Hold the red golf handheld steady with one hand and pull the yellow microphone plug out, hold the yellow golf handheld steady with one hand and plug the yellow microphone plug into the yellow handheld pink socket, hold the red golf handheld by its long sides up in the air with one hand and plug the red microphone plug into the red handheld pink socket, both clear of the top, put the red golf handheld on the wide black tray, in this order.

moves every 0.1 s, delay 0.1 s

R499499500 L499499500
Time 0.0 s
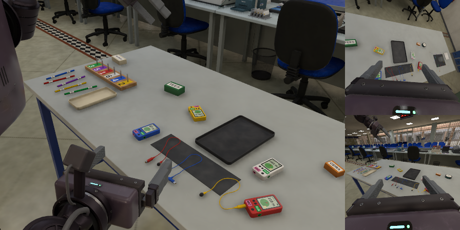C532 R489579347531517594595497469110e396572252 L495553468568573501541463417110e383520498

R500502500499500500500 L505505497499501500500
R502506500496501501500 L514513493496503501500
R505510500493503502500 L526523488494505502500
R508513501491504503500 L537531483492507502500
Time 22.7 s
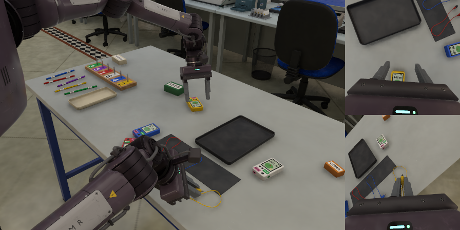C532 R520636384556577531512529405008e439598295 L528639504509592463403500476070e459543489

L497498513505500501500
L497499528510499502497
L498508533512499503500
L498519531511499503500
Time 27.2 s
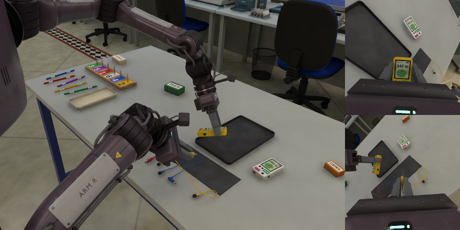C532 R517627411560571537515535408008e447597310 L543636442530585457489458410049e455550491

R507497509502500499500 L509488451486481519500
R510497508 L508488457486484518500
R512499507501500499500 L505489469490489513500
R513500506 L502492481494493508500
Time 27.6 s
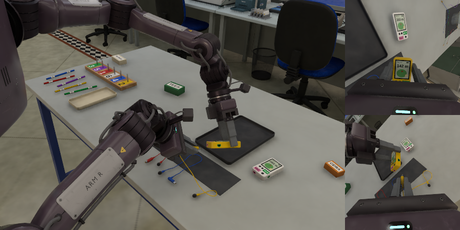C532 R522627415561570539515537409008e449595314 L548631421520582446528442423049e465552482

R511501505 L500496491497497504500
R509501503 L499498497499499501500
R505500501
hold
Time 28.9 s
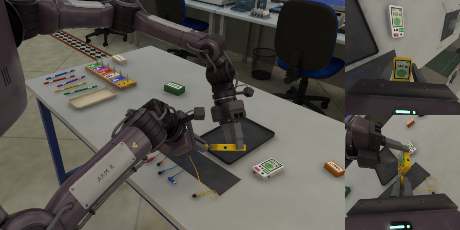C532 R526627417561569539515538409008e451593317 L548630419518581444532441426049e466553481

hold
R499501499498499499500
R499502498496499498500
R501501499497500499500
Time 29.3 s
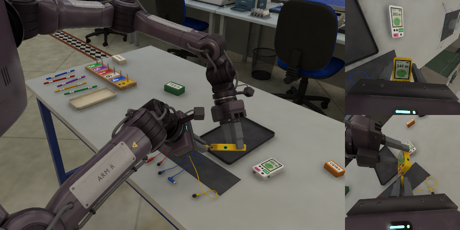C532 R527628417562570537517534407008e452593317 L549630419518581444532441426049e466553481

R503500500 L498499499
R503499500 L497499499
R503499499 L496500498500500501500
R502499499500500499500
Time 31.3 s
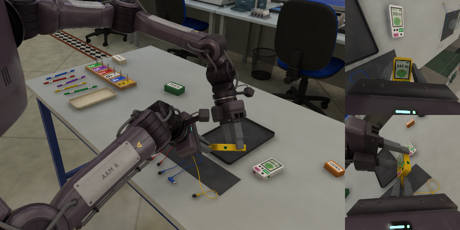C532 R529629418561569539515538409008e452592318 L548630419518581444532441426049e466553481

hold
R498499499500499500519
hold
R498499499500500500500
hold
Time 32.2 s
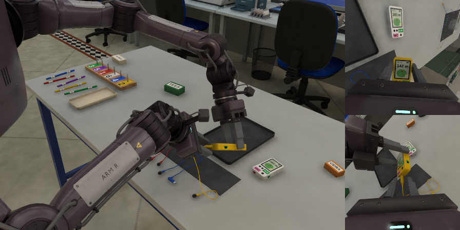C532 R528628417561569539516538409027e452593317 L549630419518581444532441426049e466553481

R484483489 L500492499500500499500
R486486490 L502481498499501498500
R489489492 L506467498498503496500
R491492493 L509453498498505495500e504482498
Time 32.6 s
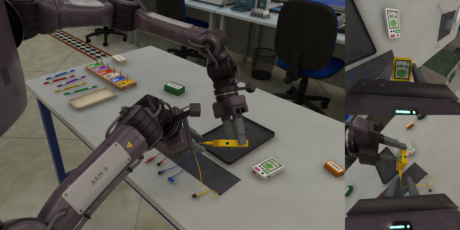C532 R522621413561569539516538409027e450595313 L551620419520579442527438426049e466551482

R493494494500500501500e495505501 L511445498498505494500e505478497
R494495494 L512442498498506493500e506478496
R494496495 L511442499498507493500
R496496496 L511440501499507492500
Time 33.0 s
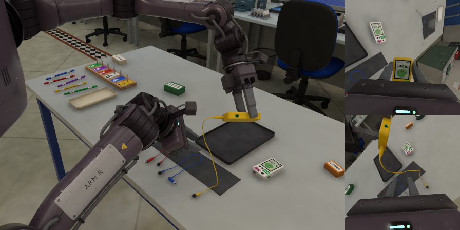C532 R520620411560569539515538409027e447596312 L556598419522575438515434426049e467541481

R497498496499500501503 L511441504500507491500
R497499495 L510442506501508490500
R497500496500499501508 L509443510503509488500
R498502496 L509445516506510485500
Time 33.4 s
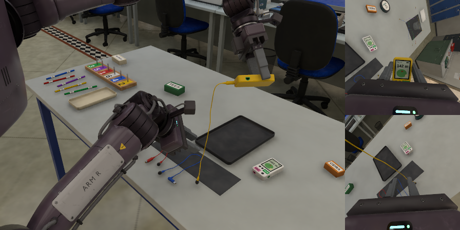C532 R520620410559571539515537409027e446597312 L561573422526573436495435424049e468530479

R499504496499499501513 L506453525510512483500
R500506496 L501465535514514480500
R501506497499500501506 L495484545516515480500
R501506497499500501500 L489506550517517483500
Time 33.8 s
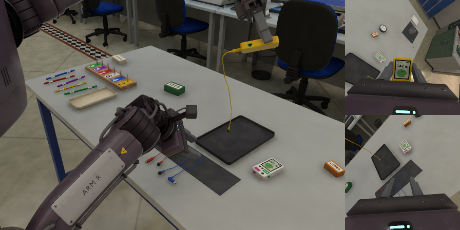C532 R520622408558572538516536408046e446597312 L563558438535576445463457418049e464521480

R500504498499499501506 L485523549515518488500
R499503497 L482533545513517492500
R499502497499499500505 L481538540512516495500
R498502497499499500500 L480541537511515497500
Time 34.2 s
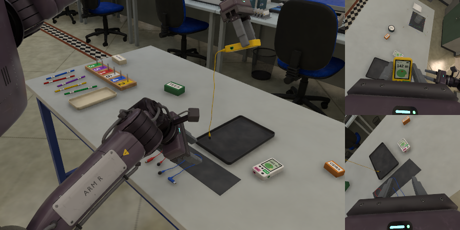C532 R520624408557573538516535408057e446597312 L556572458532581452437480425049e458523487

R498501497499499500506 L480542535510514499500e498505503
R498501498 L480544534509514500500e500504501
R498500498500499500506 L480544533509513500500
R498500498 L480545532509513501500
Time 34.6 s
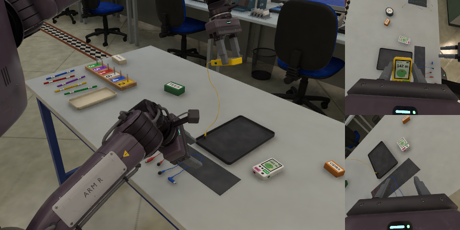C532 R520625407556574538518534408069e446598311 L548591474524588458422491437049e456526490

R498501498499499500500 L480545532509512501500
R498501498 L480545531509512501500
R498500498499499500500 L480546531508512501500
R497500498 L481547530508512501500
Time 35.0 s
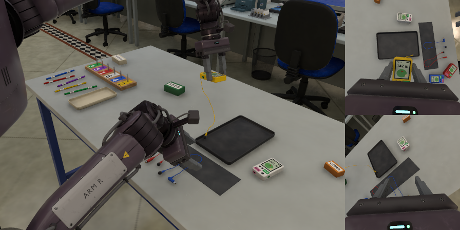C532 R520626407555574538519533408069e446598311 L539615490514593466411497455049e457530489

R497500498499499500500 L482547529508511501500
R497500497499498500500 L483547527508510501500
R496499497499498499500 L483549526508510501500
R495500497 L484550524507509501500
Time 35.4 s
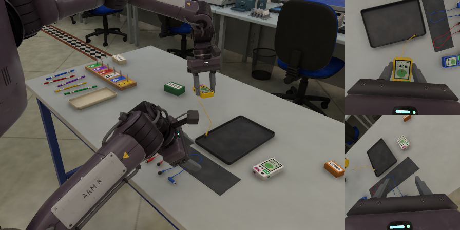C532 R519626406555575538521532408069e446598310 L533634501507596475405499468049e461538487

R495500497499499500500 L488545519505507500500
R496500497498498500500 L491536513504505500500
R496499498 L494525506503503500500
L497516502
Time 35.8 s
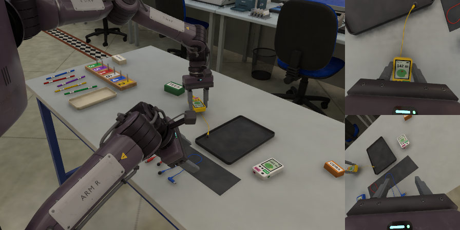C532 R517626405554575537523529407069e445598309 L529652508504598480403499476049e464548484

R497499499500499500500 L498508500
R498499499
hold
hold
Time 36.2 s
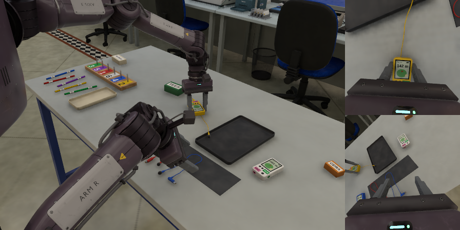C532 R517626405554575538524529407069e445598309 L529654508505598480403500476049e465550483

hold
hold
hold
L498498499
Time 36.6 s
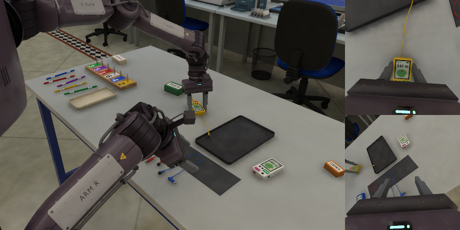C532 R517626405554575538524529407069e445598309 L529654508505598480403500476049e465550483

hold
hold
hold
hold
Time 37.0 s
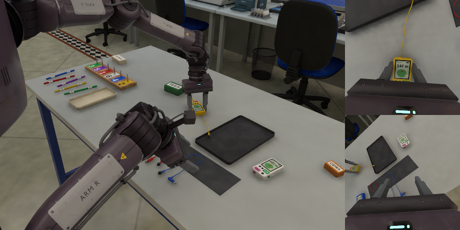C532 R517626405554575538524529407069e445598309 L529654508505598480403500476049e465550483

hold
hold
hold
L498498498500500500521
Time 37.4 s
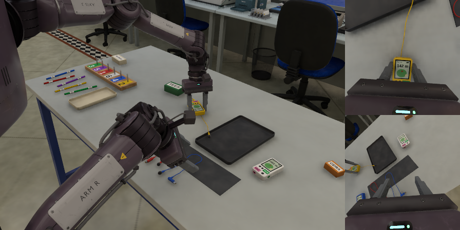C532 R517626405554575538524529407069e445598309 L529654508505598480403500476049e465550483

hold
hold
hold
hold
hold
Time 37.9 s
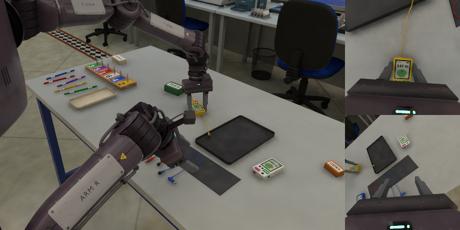C532 R517626405554575538524529407069e445598309 L529654508505598480403500476070e465550483

hold
R493500503499496499500 L497489499
R485501508497490498500 L496476499499498500500
R473501515495482496500 L494462493496491501500
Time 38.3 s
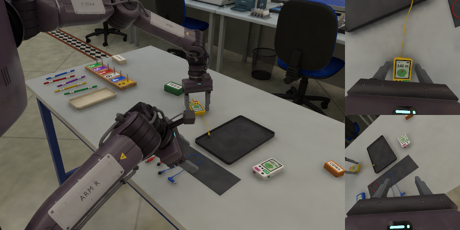C532 R515627406553575539528528408069e446598309 L529651508505598480403500475070e463546485

R464503521494476495500 L491456483493483503500
R465504520494477495500 L490468470491476504500
R472504516495481497500 L490488461489471505493
R479503512496485498500 L490503456487469506500
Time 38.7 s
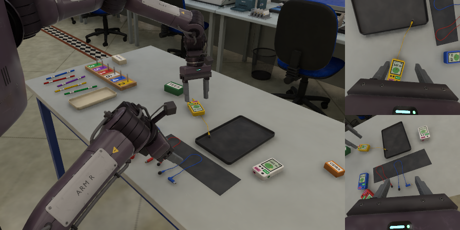C532 R501628415544576548558517420069e447596309 L526637499508595471414492449070e452540494

R483502510498488498500 L490510455487468506483
R484502508498490498500e500500504 L489510454487469507500
R484502508498490498500e500500505 L486507454487470509473
R480501510498487498500e503499505 L480502454488471514500
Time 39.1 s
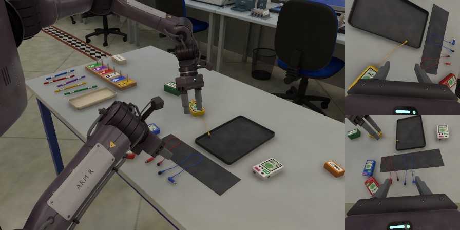C532 R493630420536577553573511433069e448596310 L521641477516589457454469417046e441544500

R475501511498483497500 L474496454489473518488
R471499513498481497500 L470490457493474520500
R470497512497480497500 L468485461499474521493
R470497511498480497500 L468482465505474521500
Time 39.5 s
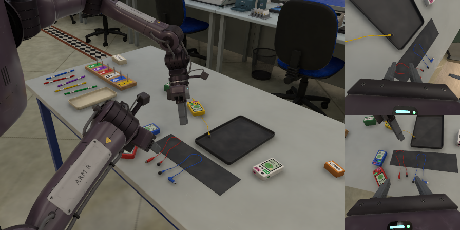C532 R483630425526577558588506452069e450594311 L511639460510588453495453412028e435544503

R473497510499482497500 L469482469510474519500
R478500509499485498500 L471484471513474518500
R482503509499488499500 L472486473515475518500
R484511511498489499500 L472495474515476518500e530496488
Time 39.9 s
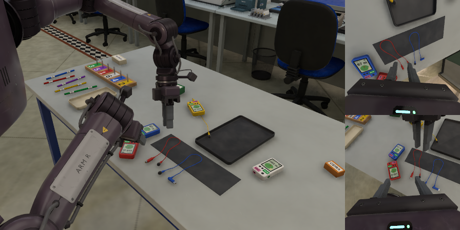C532 R473630429514578561597502476069e452593314 L498631447499595469542472413027e437543502

R486519514499490498500e498503513 L472508474515477517500e536498483
R491521513500493499500e496505511 L478517481511484512500
R495519509500496500500 L487522489505492506500
R498512505 L494516495501497502500
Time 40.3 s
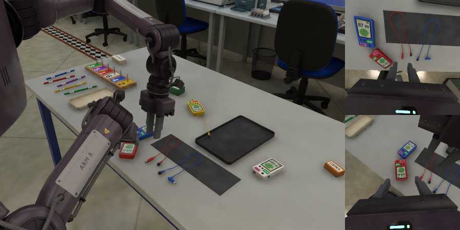C532 R468639435507579561599500489069e451594318 L488637438485598485568499427027e449543496

hold
L499499499500500500500
hold
hold
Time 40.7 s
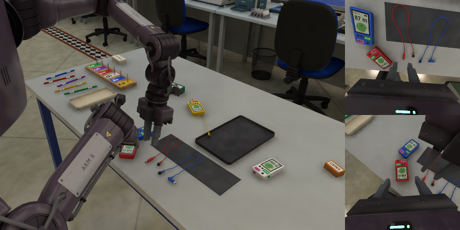C532 R468640436507579561599500489069e451594319 L487639437485598485569500427027e449544496

hold
hold
L500499499
hold
hold
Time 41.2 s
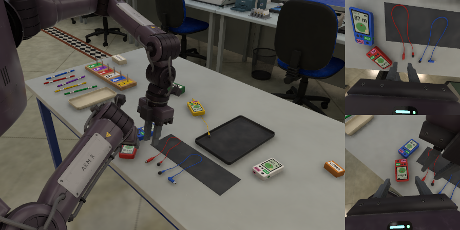C532 R468640436507579561599500489069e451594319 L488639437485598485569500427027e450544496

hold
R498510505 L499512498
R498520510500500499497 L498524497501499500494
R499524513 L497530497
R500524513500501500500 L497528496500499499500
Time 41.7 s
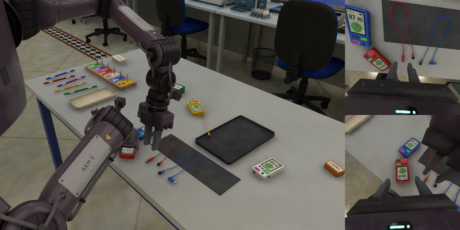C532 R468647440507579561599500489069e450595322 L487648436484598486569501428021e452547494

R500518510 L497521496
R499511506 L497513497
R499504503 L498506498
hold
